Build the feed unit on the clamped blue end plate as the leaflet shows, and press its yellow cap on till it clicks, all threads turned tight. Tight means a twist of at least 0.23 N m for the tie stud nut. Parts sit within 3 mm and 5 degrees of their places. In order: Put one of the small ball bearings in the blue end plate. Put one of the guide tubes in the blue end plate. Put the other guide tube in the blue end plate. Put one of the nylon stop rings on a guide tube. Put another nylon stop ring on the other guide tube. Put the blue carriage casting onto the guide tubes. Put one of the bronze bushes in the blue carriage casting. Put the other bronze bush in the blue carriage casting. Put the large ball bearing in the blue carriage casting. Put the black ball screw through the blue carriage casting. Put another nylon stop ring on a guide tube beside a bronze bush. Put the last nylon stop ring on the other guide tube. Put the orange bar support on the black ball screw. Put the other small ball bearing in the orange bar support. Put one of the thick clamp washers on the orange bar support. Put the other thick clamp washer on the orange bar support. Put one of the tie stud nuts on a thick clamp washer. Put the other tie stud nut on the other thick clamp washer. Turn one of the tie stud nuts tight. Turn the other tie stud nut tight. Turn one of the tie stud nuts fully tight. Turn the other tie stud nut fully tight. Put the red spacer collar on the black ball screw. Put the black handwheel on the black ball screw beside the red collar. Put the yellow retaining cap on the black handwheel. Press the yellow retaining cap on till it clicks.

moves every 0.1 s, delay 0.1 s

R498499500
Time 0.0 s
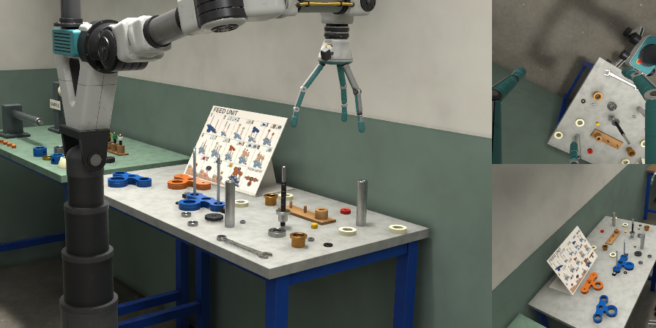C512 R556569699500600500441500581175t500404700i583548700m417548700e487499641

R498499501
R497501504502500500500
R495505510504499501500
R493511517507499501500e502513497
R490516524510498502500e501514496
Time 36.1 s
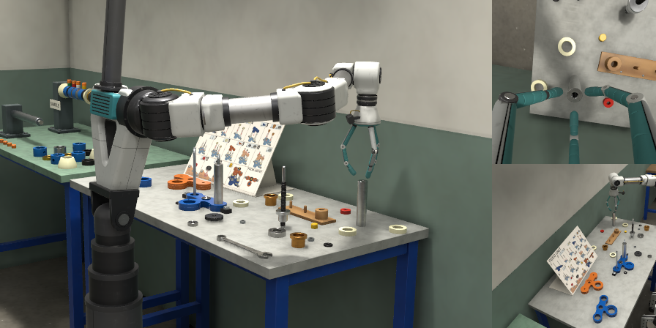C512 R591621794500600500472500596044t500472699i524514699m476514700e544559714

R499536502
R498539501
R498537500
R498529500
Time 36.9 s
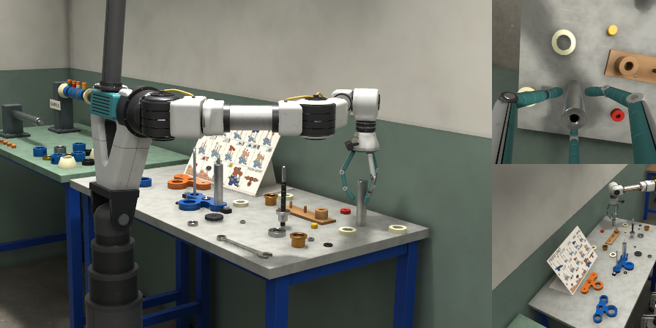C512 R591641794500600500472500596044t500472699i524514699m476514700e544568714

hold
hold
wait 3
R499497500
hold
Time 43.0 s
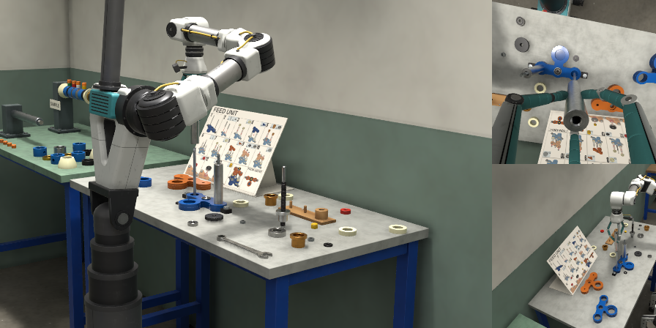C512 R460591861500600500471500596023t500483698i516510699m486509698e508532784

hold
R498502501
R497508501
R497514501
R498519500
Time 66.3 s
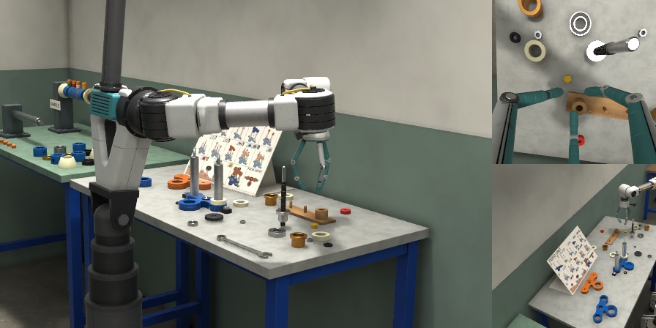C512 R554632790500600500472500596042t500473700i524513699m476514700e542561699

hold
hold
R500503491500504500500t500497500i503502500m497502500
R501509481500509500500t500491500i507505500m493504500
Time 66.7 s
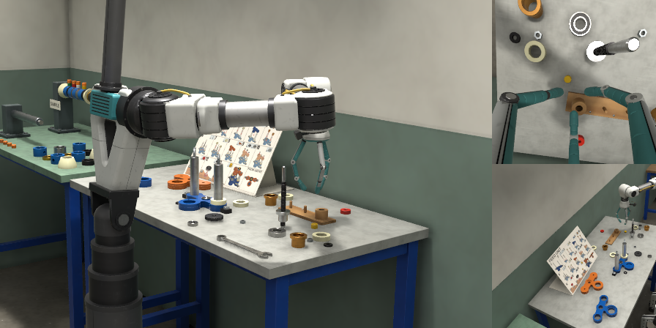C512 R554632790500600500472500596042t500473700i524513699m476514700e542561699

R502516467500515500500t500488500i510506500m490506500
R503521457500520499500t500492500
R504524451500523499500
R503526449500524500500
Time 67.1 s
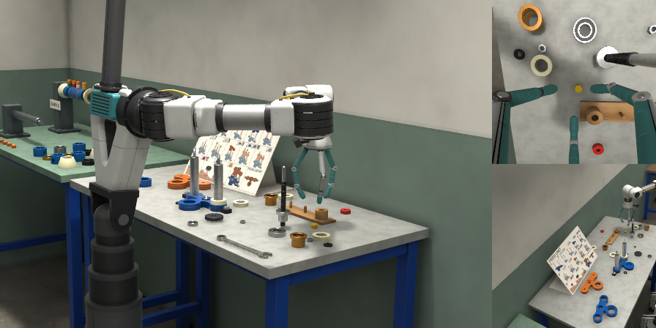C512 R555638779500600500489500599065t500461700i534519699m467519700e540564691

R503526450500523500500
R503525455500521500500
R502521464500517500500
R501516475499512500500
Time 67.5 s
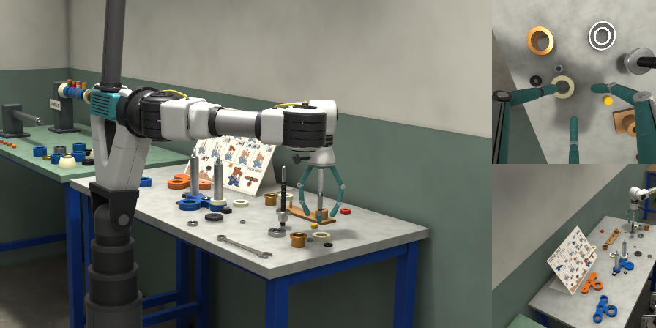C512 R557647763500600500515499599066t500461700i534520699m466520700e534568675

R500509487499507500500
hold
hold
R499499499
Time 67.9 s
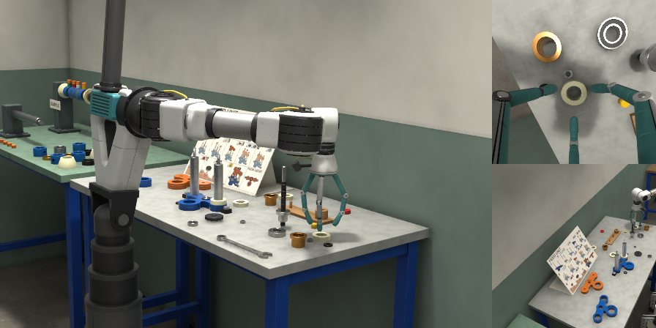C512 R557650758500600500523500597066t500461700i534520699m466520700e532570671

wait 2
R499508500e500500500
R499517501e500501499
R499522501
R500519501
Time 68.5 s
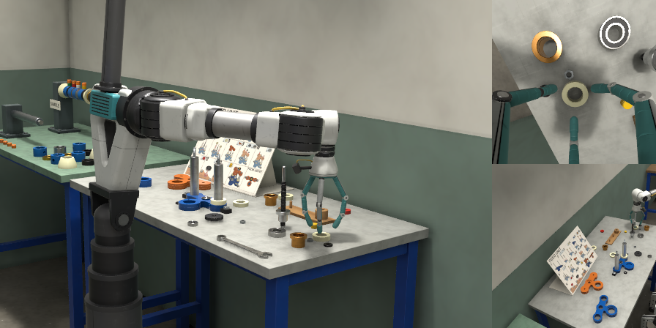C512 R557653758500600499523501597066t500461700i534520699m466520700e532570671

R499512500
hold
hold
hold
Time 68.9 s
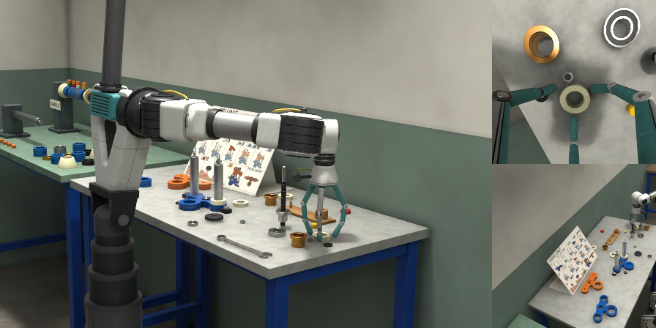C512 R557658758500600499523501597066t500461700i534520699m466520700e532571671

hold
Rt500506500i495497500m505497500
Rt500511500i490495500m510494500
Rt500503499i496498499m504498499
Rt500508498i490494498m510494498
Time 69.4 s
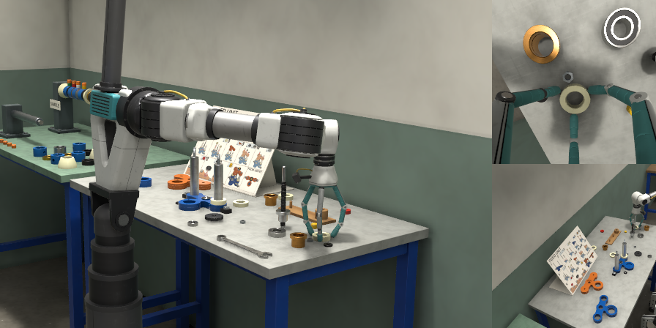C512 R557658758500600500523500597050t500469700i528516700m473516700e532571671

Rt500512497i486491496m514492496
Ri486492497m514492497
hold
Rm513492497
R499492501i487492497
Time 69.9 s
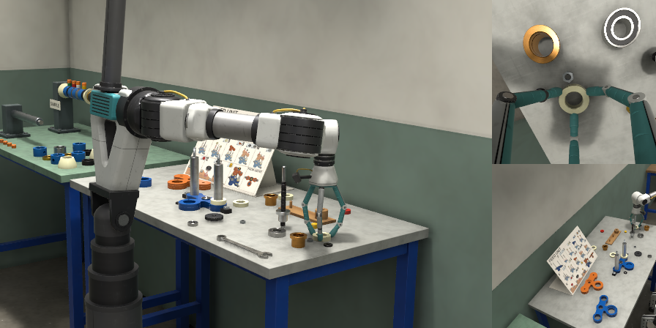C512 R557658758500600500523500597046t500471699i525515699m475515699e532571671

R499480501
R497463502
R493447505
R489437510
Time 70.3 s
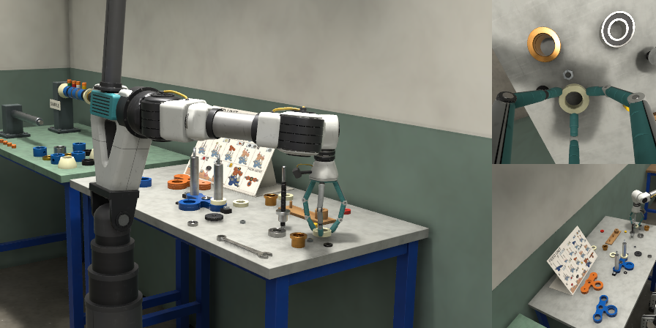C512 R557653758500600500523500597046t500471699i525515699m475515699e532570671

R485432515
R481432519e506477513
R479432521e507475517
R479432521e507473519
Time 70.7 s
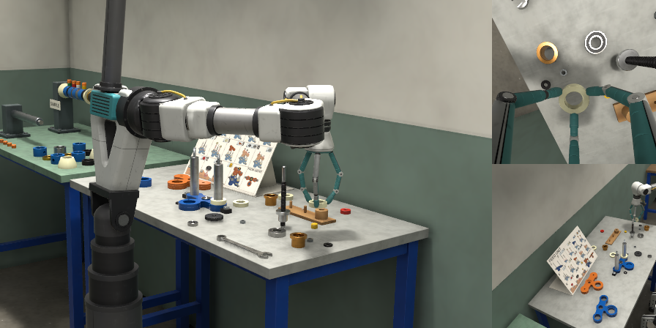C512 R554632762500600500523500597046t500471699i525515699m475515699e533564673

R479432522
R477435524
R473438528
R467448534e507472533
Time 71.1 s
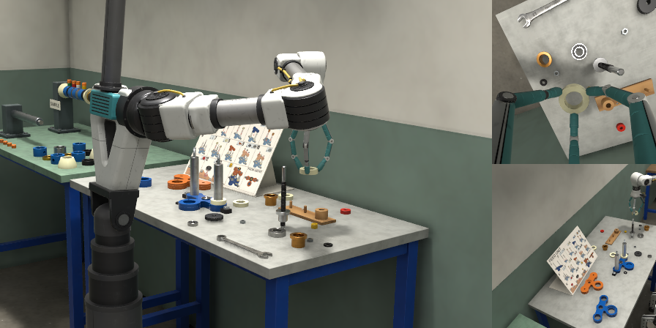C512 R547610770500600500523500597045t500471699i525515699m475515699e536555681

R459462541e507472540
R454477547e507476544
R451489551e507482547
R449496553i486493496e505483551
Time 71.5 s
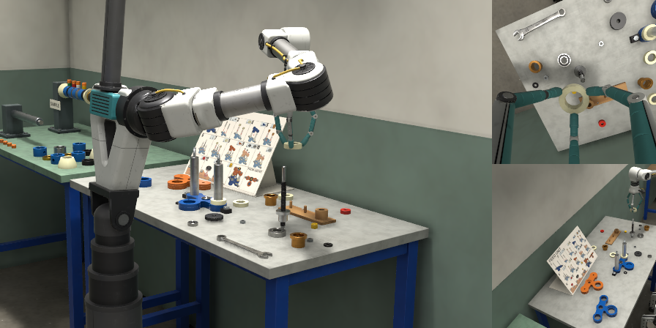C512 R535596782501600499523500597045t500471699i525515699m475515699e538545694

R449499553
R448500553
R449500553501499500500
R449500553
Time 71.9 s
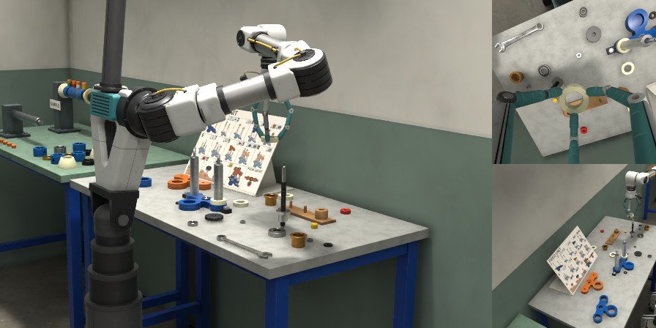C512 R518595800500600499523501597045t500471699i525515699m475515699e539538714

R449500552e491488558
R449500552e487488559
R449500552e483488559
R449501553e480491559
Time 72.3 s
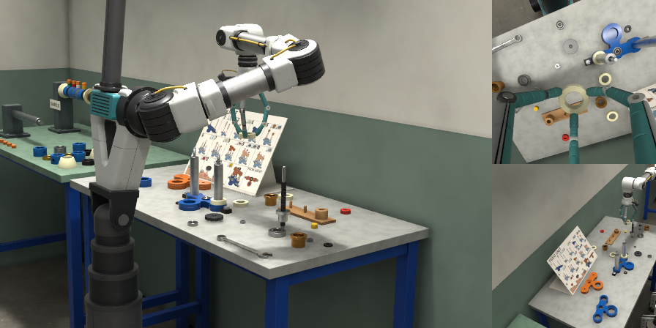C512 R501595818501600499523500597045t500471699i525515699m475515699e536534735

R449501553
R449500553
R449500553
R449500553
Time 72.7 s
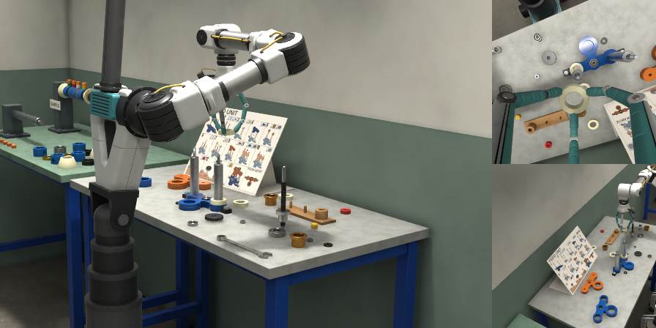C512 R487596833501600499523501597045t500471699i525515699m475515699e528531756

R449501552e463498553
R452508549e462501550
R457519543i487492496m514493496
R468534532
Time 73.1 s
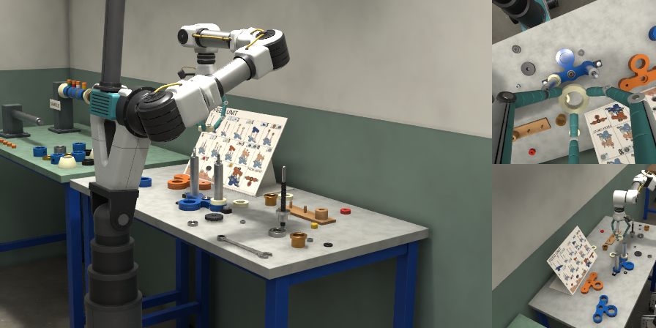C512 R468597853500600499523501597045t500471699i525515699m475515699e515530775

R481546519
R492548508
R497540502
R498526500
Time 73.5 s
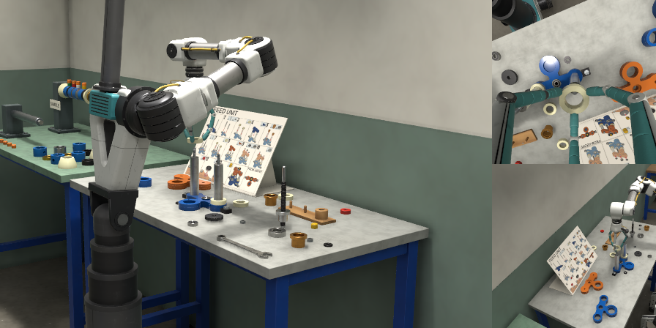C512 R460610861501600499523501597045t500471699i525515699m475515699e510536785

hold
R498504499
hold
hold
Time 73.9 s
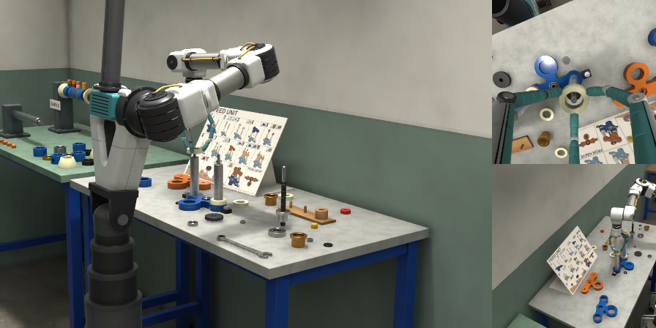C512 R460617861500600500523500597045t500471699i525515699m475515699e511540785

hold
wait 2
R498504500e500499499
R498509500
R498515500
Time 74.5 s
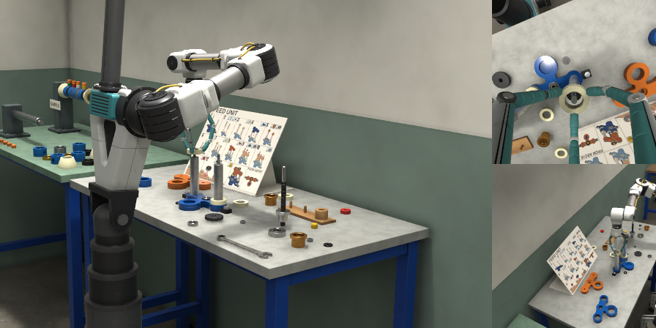C512 R460617861500600500523500597045t500471699i525515699m475515699e511540785

R498520500
R498529500
R498538500
R498546500
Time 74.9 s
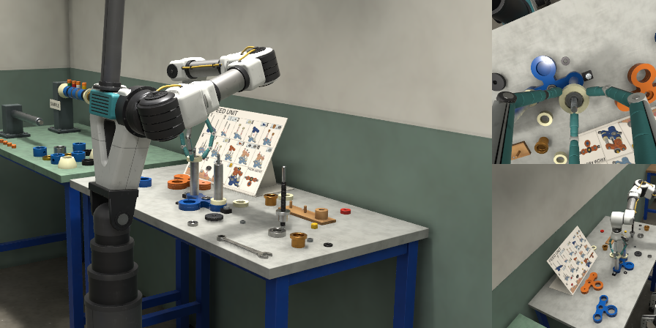C512 R460625861500600500523500597045t500471699i525515699m475515699e511542786

R498549500
R498549499e502524505
R499545499
R499536500
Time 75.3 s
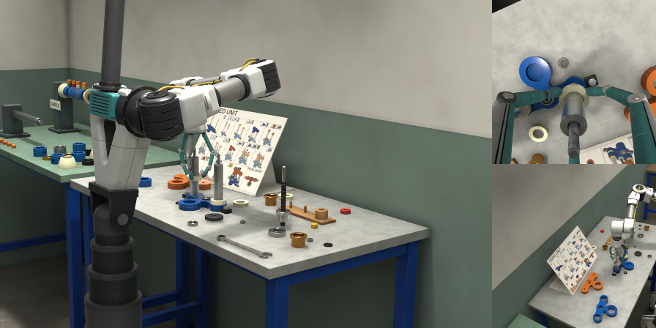C512 R459642861500600500523500597045t500471699i525515699m475515699e512551788

R499526500
R499514500
hold
hold
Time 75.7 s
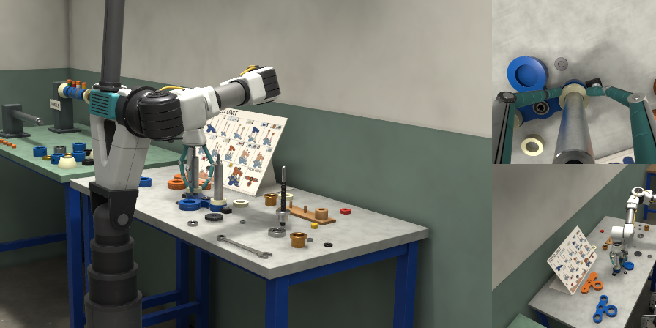C512 R460650861500600500523500597045t500471699i525515699m475515699e512556789

hold
R499500500t500507499i489495497m510494497
Rt500502499i496498499m503498499
Rt500499500i501500500m499500500
R499497500t500499500i501500500m499501500
R499486500t500498500i502501500m499501500
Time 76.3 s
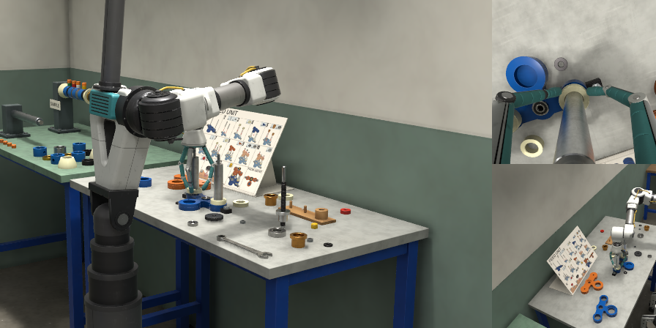C512 R459651861500600500523500597048t500470699i526516699m474516699e512556789

R499472500t500498500i502501500m498501500
R499454500t500496500i504502500m496502500
R499442500t500496500m496502500e498470494
R499435500i503502500e497467493
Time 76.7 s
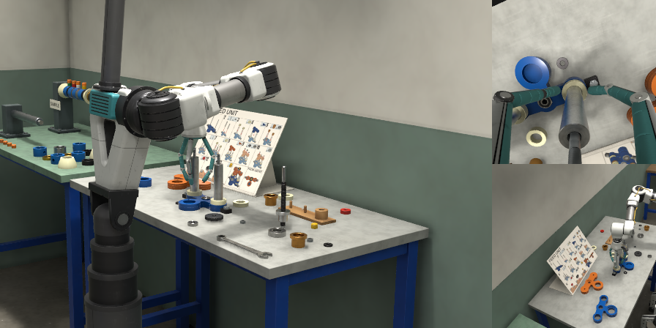C512 R460641861500600500523500597055t500466699i529517699m471517699e512553788

R499438500t500498501e496469494
R498450500e496476494
R498464500i501500501
R498480500
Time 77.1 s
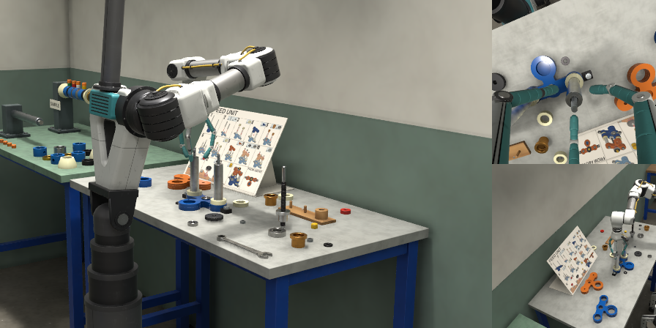C512 R459622861500600500523500597060t500463700i531519699m469518699e511542786

R499490500
hold
hold
hold
